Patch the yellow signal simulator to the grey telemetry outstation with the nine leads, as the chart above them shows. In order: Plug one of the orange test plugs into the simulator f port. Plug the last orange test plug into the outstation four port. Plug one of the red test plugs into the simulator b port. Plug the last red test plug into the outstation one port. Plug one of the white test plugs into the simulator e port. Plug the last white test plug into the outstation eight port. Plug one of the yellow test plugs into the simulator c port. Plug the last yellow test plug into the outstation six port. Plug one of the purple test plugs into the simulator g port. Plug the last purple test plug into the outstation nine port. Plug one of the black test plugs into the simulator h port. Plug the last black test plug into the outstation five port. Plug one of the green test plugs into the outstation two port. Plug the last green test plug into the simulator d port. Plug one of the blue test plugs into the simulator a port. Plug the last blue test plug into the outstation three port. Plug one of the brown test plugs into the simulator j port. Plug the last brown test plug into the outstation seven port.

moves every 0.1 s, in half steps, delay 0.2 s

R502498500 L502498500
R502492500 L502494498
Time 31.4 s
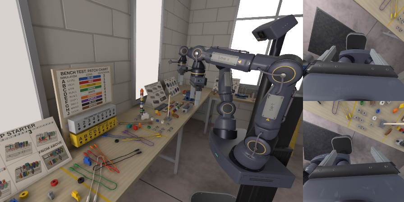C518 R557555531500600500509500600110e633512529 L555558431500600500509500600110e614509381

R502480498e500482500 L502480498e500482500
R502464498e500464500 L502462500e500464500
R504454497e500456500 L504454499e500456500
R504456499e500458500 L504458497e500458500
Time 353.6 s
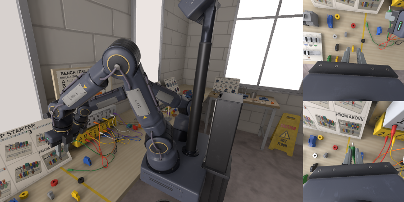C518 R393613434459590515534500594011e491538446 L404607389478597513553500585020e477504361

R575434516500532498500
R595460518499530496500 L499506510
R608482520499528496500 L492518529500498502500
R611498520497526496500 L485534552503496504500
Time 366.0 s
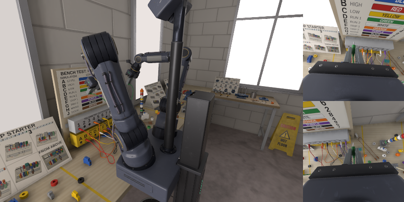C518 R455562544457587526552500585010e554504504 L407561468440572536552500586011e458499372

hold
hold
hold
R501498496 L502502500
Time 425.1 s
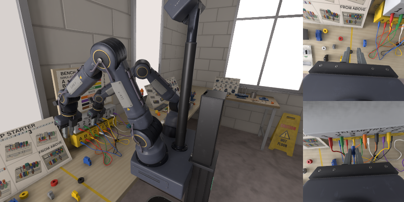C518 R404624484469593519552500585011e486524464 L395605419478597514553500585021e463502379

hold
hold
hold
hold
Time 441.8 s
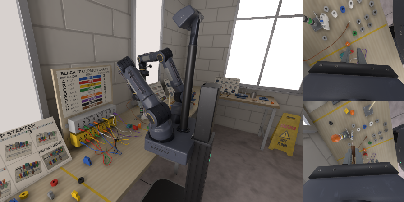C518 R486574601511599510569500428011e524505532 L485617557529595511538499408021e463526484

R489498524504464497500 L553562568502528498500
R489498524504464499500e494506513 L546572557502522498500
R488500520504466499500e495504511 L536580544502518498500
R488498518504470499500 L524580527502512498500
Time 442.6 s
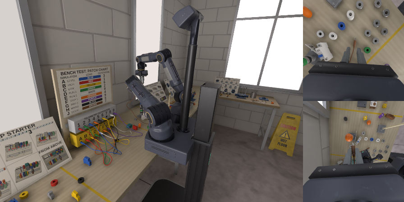C518 R481574611506598520595500469011e524506537 L501648578534594502510499400021e470555509

hold
hold
hold
hold
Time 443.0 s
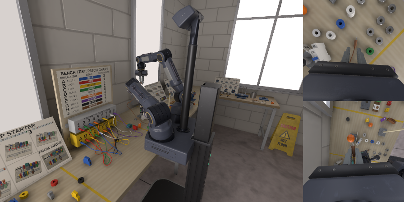C518 R481574612505598520596500472011e524506538 L501652578534594503510500400021e470557509

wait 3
L499498496
R499498494 L499498494
L499498494
R501498494
hold
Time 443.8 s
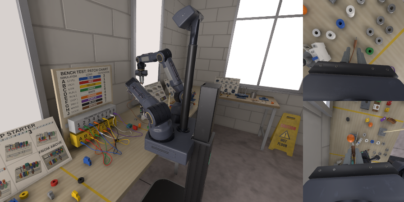C518 R480574612505598520596500472011e524506537 L501652577534594503510500400021e470556509

hold
hold
L505514495500504498500
L509530493500510498500
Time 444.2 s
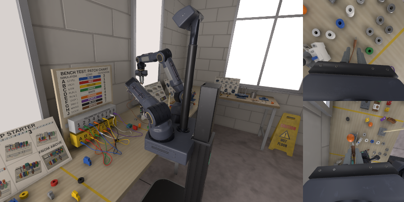C518 R481574612505598520596500472011e524506537 L501652577534594503509500400021e470556509

L511536494502510498500
L513536494501508496500
L511532494
L512528496500504498500
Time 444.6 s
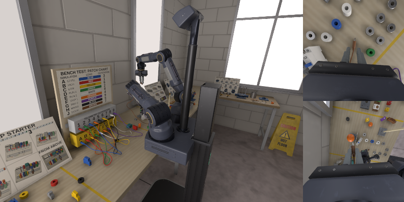C518 R481574612505598520596500472011e524506537 L503661576537593501502500400021e470563511

L512524496
L510520499
L508516499
L506512497
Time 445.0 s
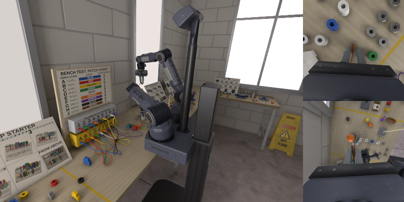C518 R481574612505598520596500472011e524506537 L505665576537593500501500400021e471567512

L504508497
hold
hold
L500500498500500500480
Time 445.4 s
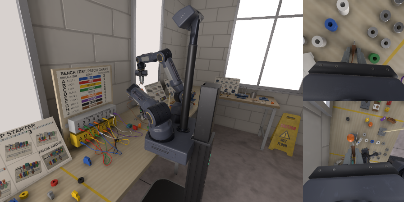C518 R481574611505598520596500472011e524506537 L506667576537593500501500400020e471568513

hold
hold
hold
hold
hold
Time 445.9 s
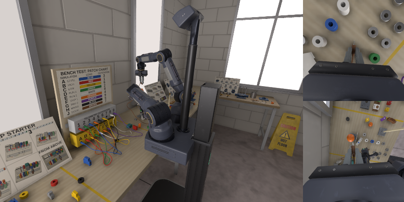C518 R481574612505598520596500472011e524506537 L506667577537593500501500400011e471569513

R499496496500498498500 L501486496
R500494498500496498500 L501462496
R502492498500496500500 L499432494500498502500
R502486498500494500500 L497406490501496504500
R502482498502490500500 L494396485501490506500
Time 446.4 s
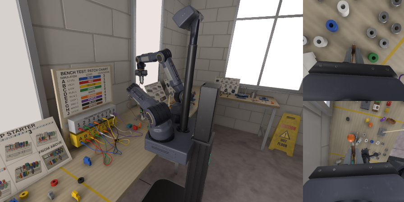C518 R480574612506598520597499474011e524506538 L506662576537593500501500400011e470562511

R500478498502488500500 L489394477499482510500
R500474498502488500500 L484398468498476514500
R500472498502488500500 L483406462496474517500
R499472496504486499500 L478410458494470519500
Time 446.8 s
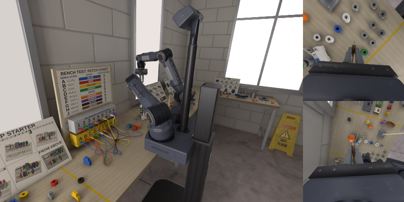C518 R480570612505598521598499481011e526505538 L504640573531595504512500401011e471541503

R499474494504486499500 L478418456494468517500
R499480494504486499500 L476424455496466513500
R499486490502486500500 L474434453497464508500
R498492486502486500500 L472444453497464504500
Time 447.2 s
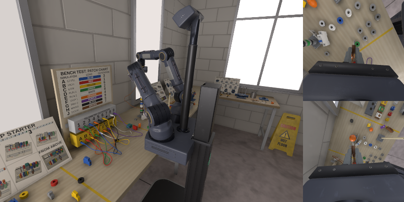C518 R480564612502597524600499493011e529503537 L498619563516598507538500407011e477523491

R498498484504486501500 L470456456498466500500
R498502482504486501500 L470460454500464500500
R498504482504486499500 L470464454502464500500
R498504482504488499500 L470466456502464498500
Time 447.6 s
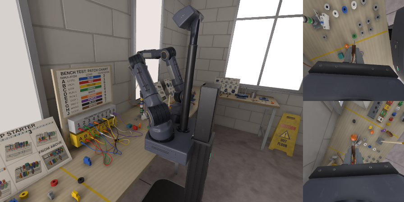C518 R479564609499596526600500502011e533501535 L492609554512599509559500419011e478512479

R498504482504488501500 L468466456502464498500
R498504482504486501500 L470466456500464498500
R498504482504486499500 L470464454502464498500
R498504482502486500500 L468464454502464500500
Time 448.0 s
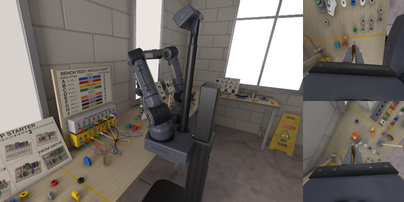C518 R479565606496596529599500514011e536500534 L485601544510598514581500442011e479506466

R498504482502486502500 L468466454502464500500
R497504480504486501500 L468466454502462500500
R495504478504486501500 L468466454502462500500
R493506475504486501500 L464468454502464500500
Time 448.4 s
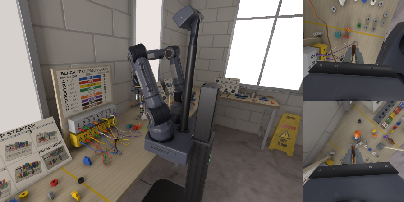C518 R478567602493595531597500524011e540498532 L477594534506598519594500467011e482501453

R490510467506484503500 L460470457504464499500
R487512459508482503500 L458474455506464499500
R483514450508482503500e515496474 L454476456508464499500
R479516444511480505500 L450480456508464501500
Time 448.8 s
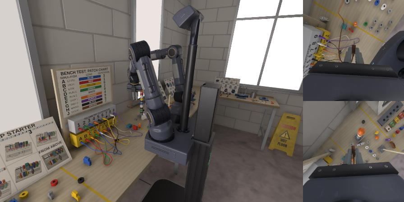C518 R475569597488593534594500534011e544497530 L470588526502597522600500491011e485499441

R476518441511480505500 L448482458508466501500
R476520437509480505500 L446482459508466501500
R473520435509478507500 L444482457508464503500
R473518435511478509500 L446482459507464505500
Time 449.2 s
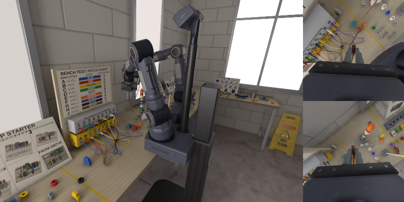C518 R469573582479590539587499550011e547497523 L456583515494596529598500521011e488499431

R475520435511478509500 L446480457509464505500
R475520435509478507500 L446482457508464503500
R473520435509478507500 L446482457507464505500
R473520435509478509500 L444482457507464505500
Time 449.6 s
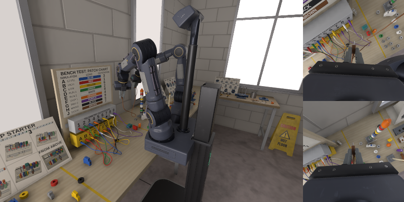C518 R463578568467585541577499563011e549497517 L444579506484593532588500547011e491499423

R473522433507478509500 L444482455507464507500
R473528431507480509500 L446482455507466507500
R470540425508478511500 L443484451507466507500
R470552427508480511500 L447490452507468507500
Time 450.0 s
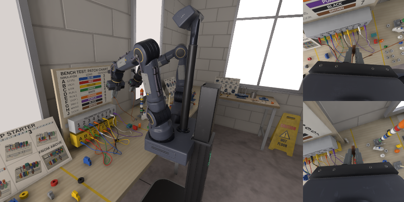C518 R457583555456580540567500574011e548498509 L433576497472591531575500567011e494499418

R473566429507480509500 L454494456505472509500
R477580445505484507500 L465496462503480508500
R483590462503490508500 L476496473503486506500
R487602479501494506500 L486498484503490504500
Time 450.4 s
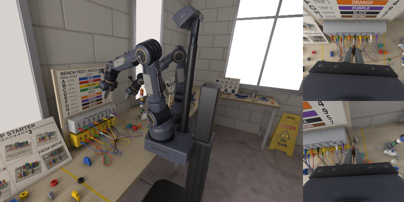C518 R451595540445574538556499583011e539505495 L421574487461588528558500581011e495500416

R489604491500496502500 L495498493
R492604501 L500498498
R490604503
R482600500
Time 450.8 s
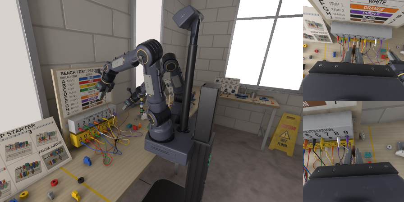C518 R447618536441572536552499585011e522520483 L418574484458587527553500585011e496500415

R469594496
R463582495
R463566495
R469550498
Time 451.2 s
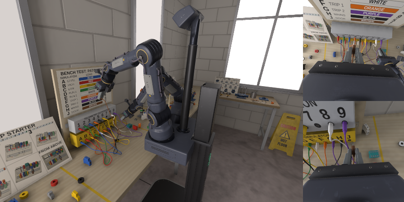C518 R441641535441572536552499585011e507539477 L418574484458587526553500585011e496500415

R480538503
R490522503
R498508502
hold
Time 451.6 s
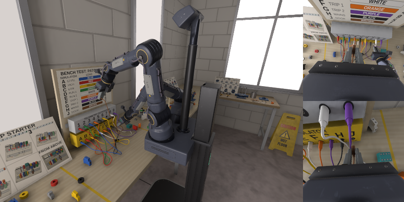C518 R435652535441572536552500585011e501548477 L418574484458587526553500585011e496500415

hold
hold
hold
hold
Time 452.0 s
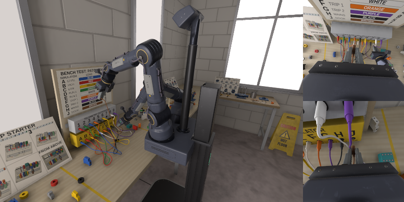C518 R435652535441572536552500585011e501548477 L418574484458587527553500585011e496500415

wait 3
R503500504 L506498503
hold
L504498503
R504498501
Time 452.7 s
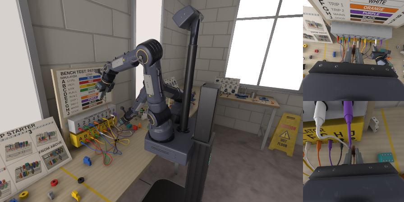C518 R435652536441572536552500585011e501548478 L418574484458587526553500585011e496500415

hold
hold
R495498505503500504500
R489498508503500506500
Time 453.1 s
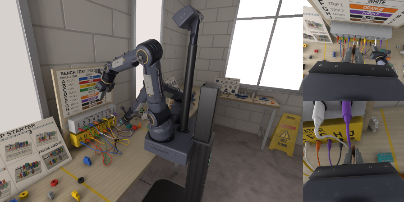C518 R435652536441572536552500585011e501548478 L418574484458587527553500585011e496500415

R489500508
R491498507500502502500
R491498507
R493498505500500502500
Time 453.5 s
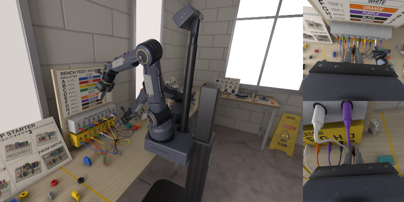C518 R432652537440570538553500585011e500550477 L418574484458587527553500585011e496500415

R495500507
R495500507
hold
R499500504
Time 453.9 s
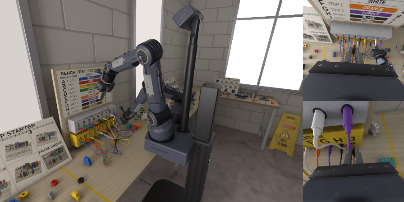C518 R431652538439570537553500585011e499551478 L418574484458587527553500585011e496500415

hold
hold
R495500507
R489500509
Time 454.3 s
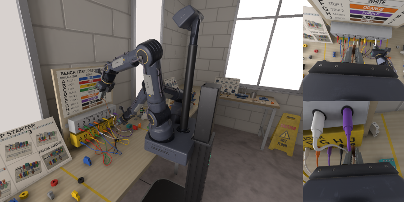C518 R430652539439570537553500585011e499551478 L418574484458587527553500585011e496500415

R485500512
R483500512
R482500514
R478498517
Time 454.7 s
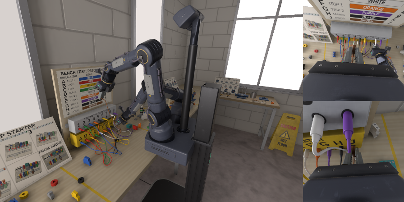C518 R429652539439570538553500585011e498551480 L419574484458587527553500585011e496500415

hold
L499500504500498500500
R489498509
R499498504
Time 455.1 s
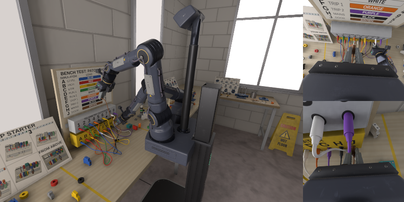C518 R429652539440571537552499585011e498550481 L419574484457586526552500585011e496500415

R502498502
hold
hold
R502498500
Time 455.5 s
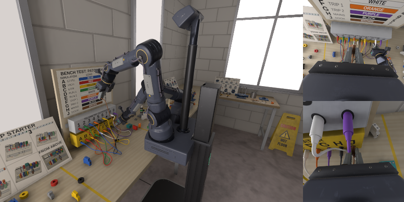C518 R429652539439570538552500585011e498551480 L418574484457587526552500585011e495500415

R502498500500500500500
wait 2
R504498499500500500510
R504498499500500500509
hold
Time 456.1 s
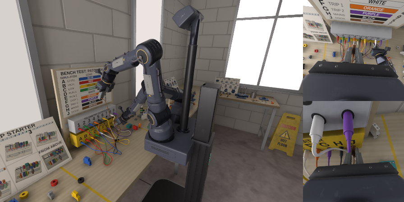C518 R429652539439570538553500585011e498551479 L418574484457587526552500585011e496500415

hold
hold
hold
R502498502
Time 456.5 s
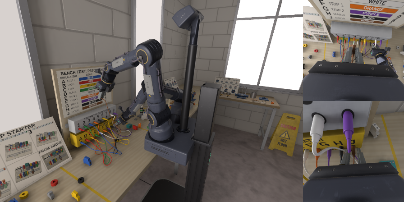C518 R429652539439570538553500585020e499551479 L418574484457587526552500585011e496500415

R511484494
R524464487
R534436481
R536412481
